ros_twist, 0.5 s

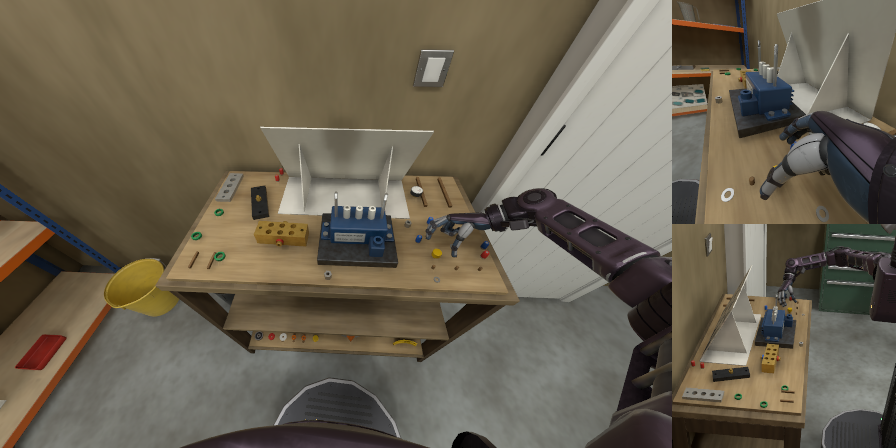R 491 -227 73, -41 41 -81, 66 75 5, 61, tips 12 3 105, 20 74 105, 5 78 105, -8 34 55, -18 33 50. Base. Head 6 49. Camera 129 5 538, 65 7 -75, 11 -99 0

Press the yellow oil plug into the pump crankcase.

twist: {linear: {x: -0.001, y: 0.000, z: 0.009}, angular: {x: -0.23, y: -0.44, z: 0.49}}
gripper: {position: 0.038}
thumb: {thumb_x: 0.001, thumb_y: 0.014, thumb_z: -0.001}
index: {index_x: 0.000, index_y: -0.020, index_z: 0.001}
middle: {middle_x: 0.000, middle_y: -0.024, middle_z: 0.000}
ring: {ring_x: 0.000, ring_y: 0.000, ring_z: 0.000}
little: {little_x: 0.000, little_y: 0.000, little_z: 0.000}
cmd_vel: {linear: {x: 0.000, y: 0.000}, angular: {z: 0.000}}
head: {pan: 0.00, tilt: 0.00}
